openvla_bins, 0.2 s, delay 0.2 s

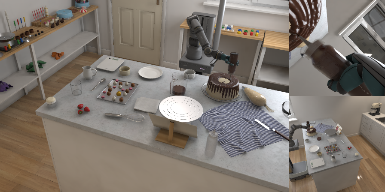R 625 -219 1940, 28 58 -76, 96 -15 24, 23, tips 13 22 103, 18 61 103, 3 54 103. Base. Camera 1162, 1 -82 -57

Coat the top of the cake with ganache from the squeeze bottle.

128 129 128 128 128 128 37 127 121 130 129 132 128 127 130 128 128 128 128
